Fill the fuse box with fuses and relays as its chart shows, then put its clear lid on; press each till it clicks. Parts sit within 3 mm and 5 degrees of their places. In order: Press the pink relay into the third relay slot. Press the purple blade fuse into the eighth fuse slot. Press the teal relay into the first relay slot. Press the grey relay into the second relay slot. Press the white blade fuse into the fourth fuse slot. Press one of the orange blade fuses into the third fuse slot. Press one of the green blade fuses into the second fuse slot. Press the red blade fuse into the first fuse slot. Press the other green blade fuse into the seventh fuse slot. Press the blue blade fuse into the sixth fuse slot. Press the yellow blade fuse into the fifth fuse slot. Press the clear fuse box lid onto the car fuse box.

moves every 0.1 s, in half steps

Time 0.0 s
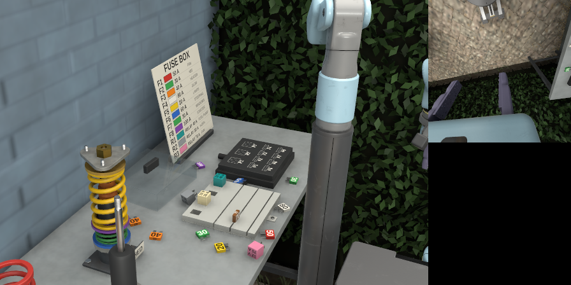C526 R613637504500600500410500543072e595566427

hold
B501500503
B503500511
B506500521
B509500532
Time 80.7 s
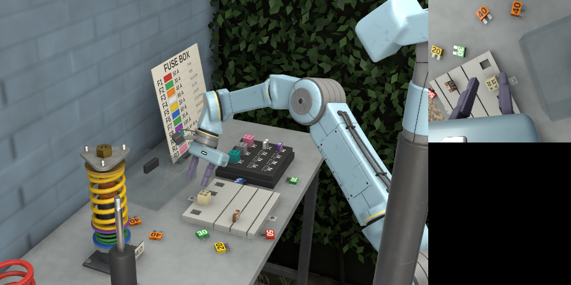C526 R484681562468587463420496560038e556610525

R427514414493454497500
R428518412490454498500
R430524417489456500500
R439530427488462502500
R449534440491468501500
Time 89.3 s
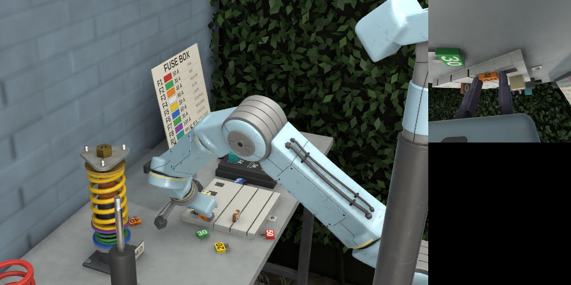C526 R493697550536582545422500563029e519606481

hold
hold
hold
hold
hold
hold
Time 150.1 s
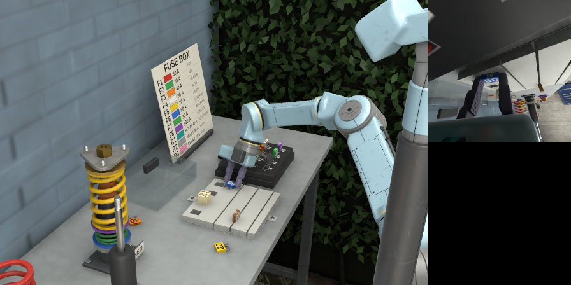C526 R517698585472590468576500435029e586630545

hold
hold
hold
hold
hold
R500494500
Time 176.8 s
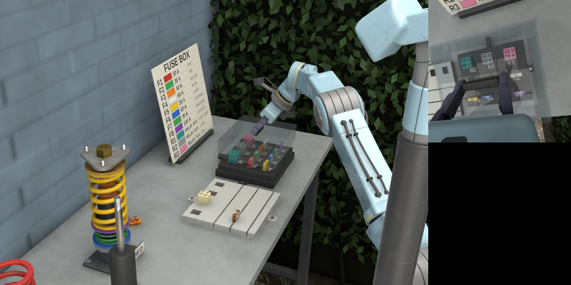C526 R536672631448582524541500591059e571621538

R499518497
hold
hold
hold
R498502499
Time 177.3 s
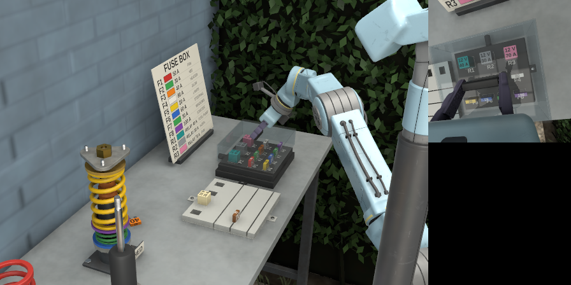C526 R536674631448582523541500591059e571621538

R496506498
R496510498
R498510499
R500512500
R500512500
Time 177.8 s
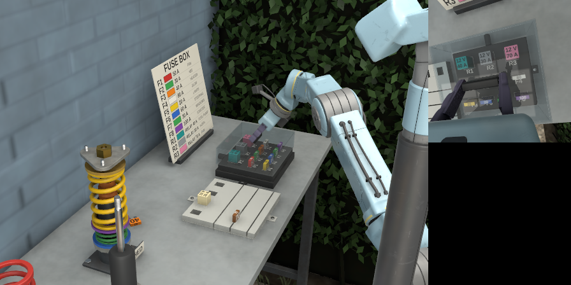C526 R535677630448582523541500591059e571622539

R502514501
R502520501499500502500
R502522501
R500510500
hold
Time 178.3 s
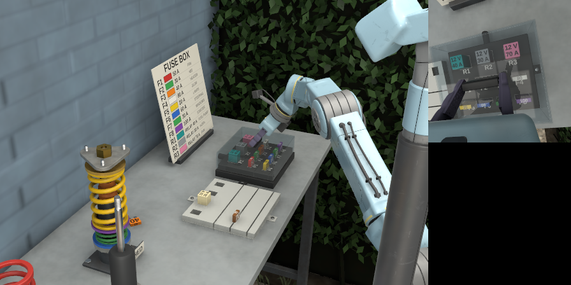C526 R535681631448582523540500591059e571623539

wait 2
R500504500
R500510500
R500516500
R498520499
R498526499
R498532499
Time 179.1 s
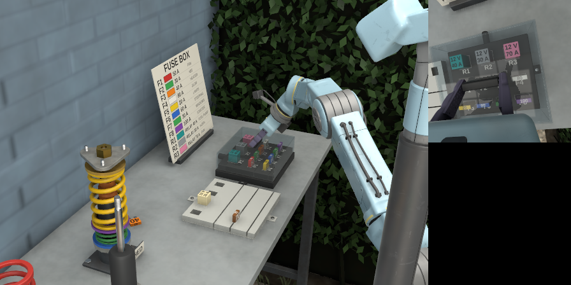C526 R535681630447581524540500591059e571623539

R498536499
R498542499
R497546501
R497550501
R497552501
hold
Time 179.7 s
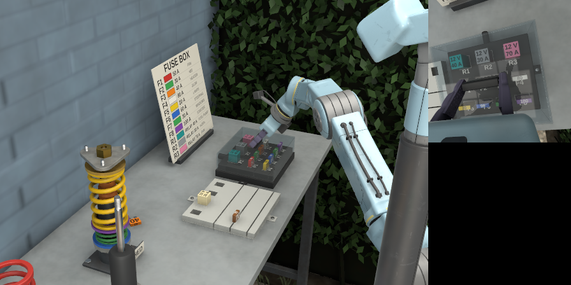C526 R535681630446581524540500591059e571623540

hold
R497538501
R497526501
R497512501
R497502501498500495513
R497500501
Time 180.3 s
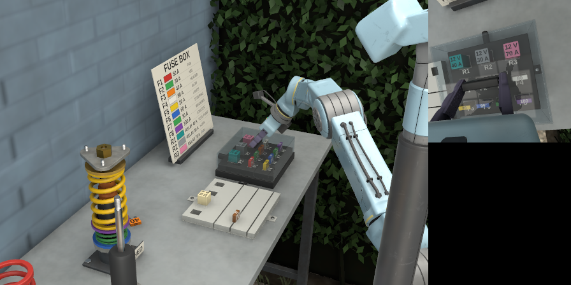C526 R535681630447581523540500591060e571623539

hold
hold
hold
R502498501
R503496503
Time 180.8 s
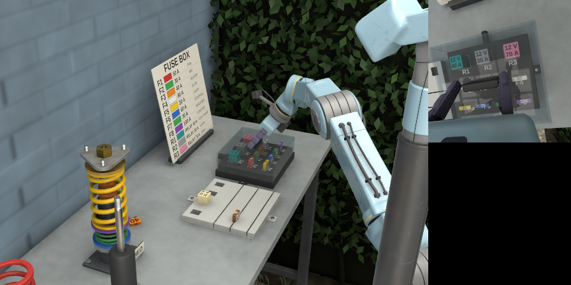C526 R535681631448582523540500591072e571624540

R503486503
R502474501
R502452494
R503432486
R508420469
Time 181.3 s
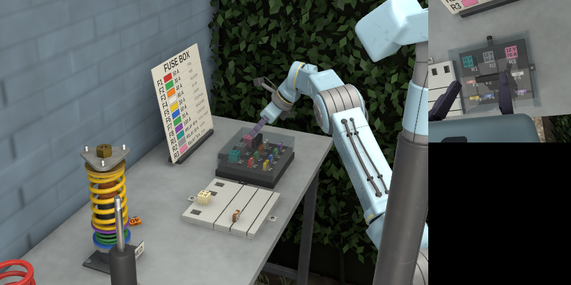C526 R536668629448582523541500591072e571619537

R512420455
R516432446
R518450445
R514468454
R508482469
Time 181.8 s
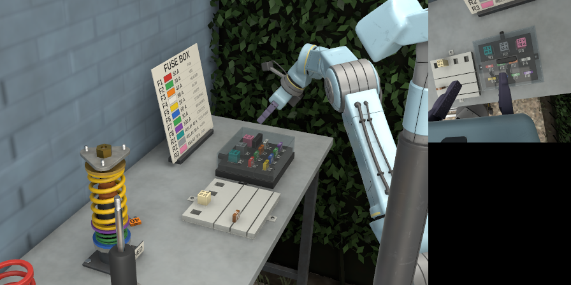C526 R540654615448582523541500591072e573600524

R503496486
hold
hold
hold
R500500500
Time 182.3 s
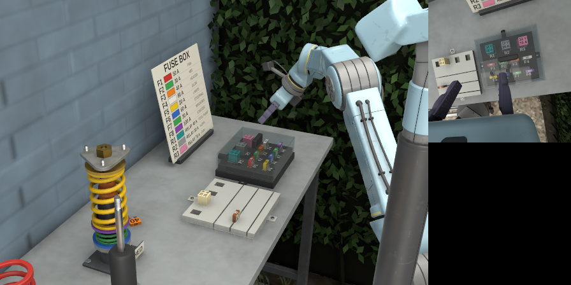C526 R541653614448582523541500591072e573598523

hold
hold
hold
hold
hold
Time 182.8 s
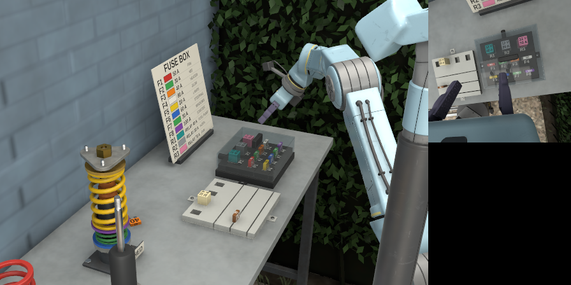C526 R541653614448582523541500591072e573598523

done
